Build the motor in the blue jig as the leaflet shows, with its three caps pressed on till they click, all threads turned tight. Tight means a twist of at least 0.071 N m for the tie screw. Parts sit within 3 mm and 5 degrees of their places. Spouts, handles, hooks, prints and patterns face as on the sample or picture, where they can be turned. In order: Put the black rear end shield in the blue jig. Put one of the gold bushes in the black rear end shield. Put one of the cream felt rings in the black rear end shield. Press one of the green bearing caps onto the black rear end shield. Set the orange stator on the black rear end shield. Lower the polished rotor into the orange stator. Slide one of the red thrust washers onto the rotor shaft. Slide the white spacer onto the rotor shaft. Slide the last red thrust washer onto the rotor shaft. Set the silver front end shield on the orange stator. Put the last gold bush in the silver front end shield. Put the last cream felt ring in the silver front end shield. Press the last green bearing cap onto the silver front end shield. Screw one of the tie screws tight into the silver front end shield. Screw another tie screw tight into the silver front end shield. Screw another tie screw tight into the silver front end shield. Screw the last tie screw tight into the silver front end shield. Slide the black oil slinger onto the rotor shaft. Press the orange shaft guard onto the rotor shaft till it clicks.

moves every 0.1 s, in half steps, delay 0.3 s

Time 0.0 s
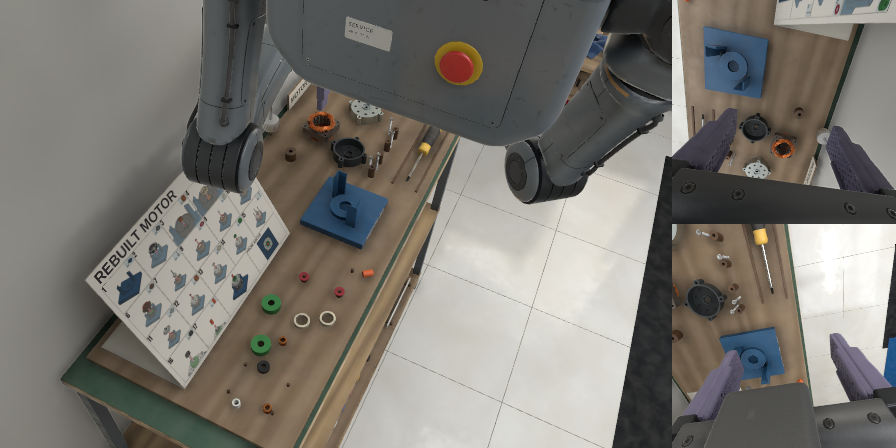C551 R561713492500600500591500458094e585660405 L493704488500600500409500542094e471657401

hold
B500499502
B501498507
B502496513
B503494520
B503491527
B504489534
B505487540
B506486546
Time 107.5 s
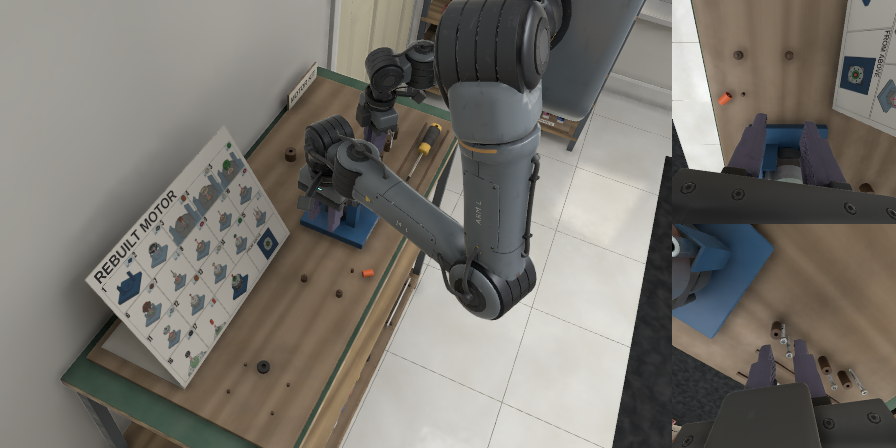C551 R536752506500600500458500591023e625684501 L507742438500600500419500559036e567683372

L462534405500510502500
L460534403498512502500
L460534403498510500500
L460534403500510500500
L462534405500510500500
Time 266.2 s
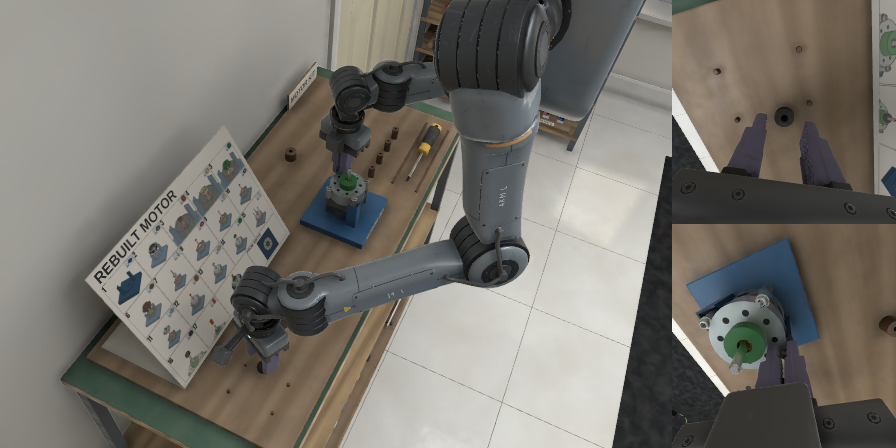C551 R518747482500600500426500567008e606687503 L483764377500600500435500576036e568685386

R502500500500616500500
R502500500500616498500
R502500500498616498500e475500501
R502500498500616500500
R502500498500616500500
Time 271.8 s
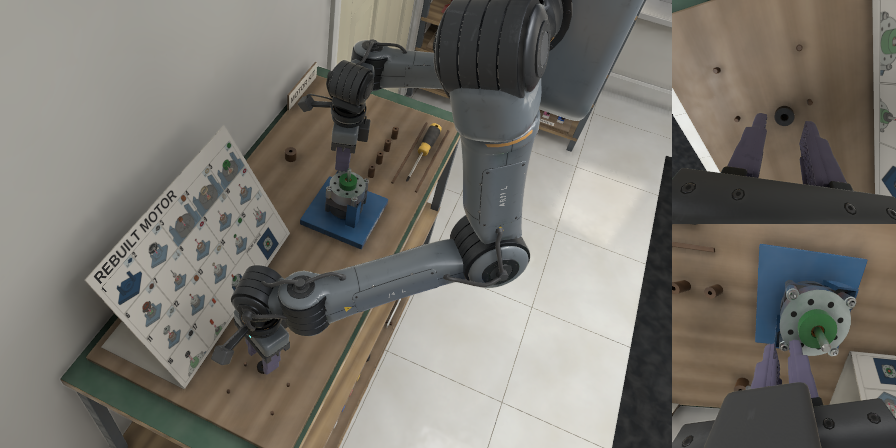C551 R518743482500600500498500400014e598687492 L483764377500600500435500576036e568685386

R500516502500464500500
R500506500
hold
R500500500
hold
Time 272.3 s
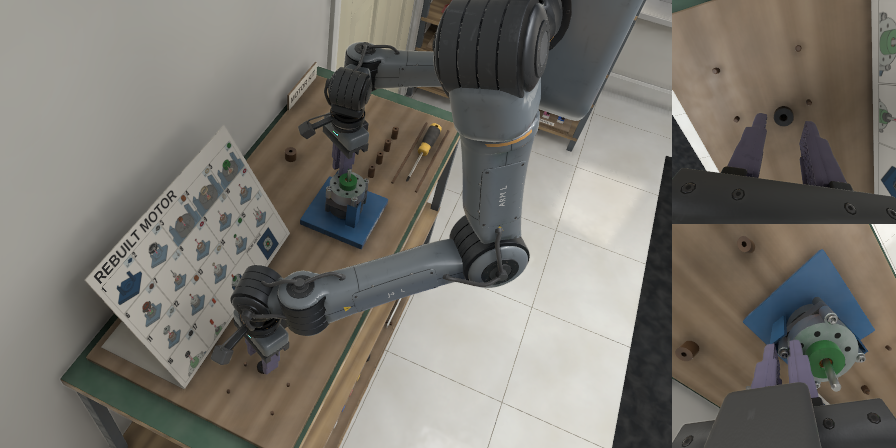C551 R518747483500600500557500418014e595687497 L483764377500600500435500576036e568685386

R500498498500506500500
R500498498500528500497
R500500500500554500500
R500500500500584500500
R500498498500604500500
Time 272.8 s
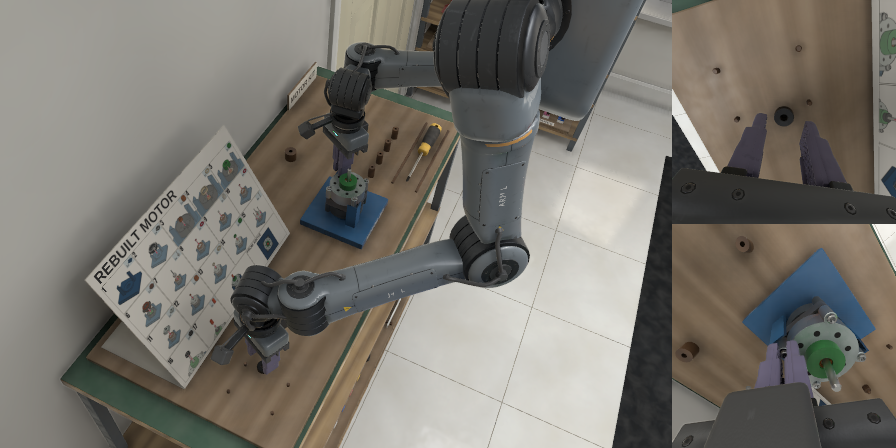C551 R518747482500600500556500417008e595687498 L483764377500600500435500576036e568685386

R500498500500612500500
R500498500500616500500
R500498500500616500500
R500498500500616500500
R500498500500616500500
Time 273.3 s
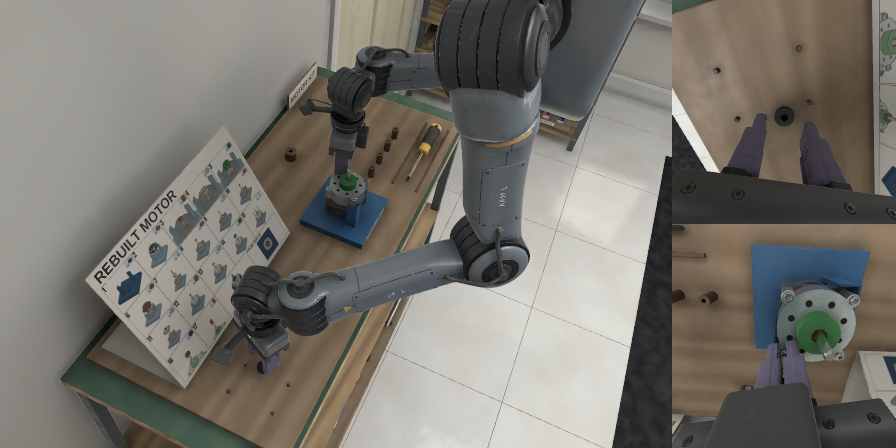C551 R518747482500600500469500405008e600687499 L483764377500600500435500576036e568685386

R500498500500616500500
R500498500500616500500
R502498500500616500500
R502498500500616500500
R502498500500616500500
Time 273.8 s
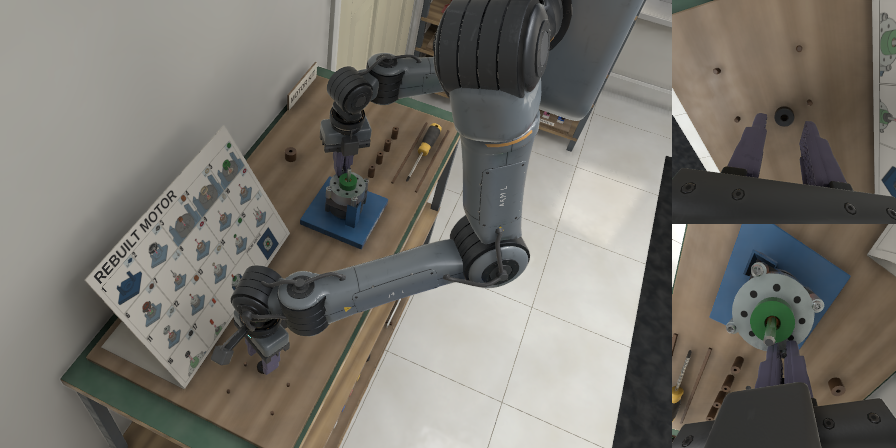C551 R518747482500600501401500485008e605687502 L483764377500600500435500576036e568685386

R502498500498616500500
R502498500498616500500
R502498500500616500500
R502498500500614498500
R502498500500614500500
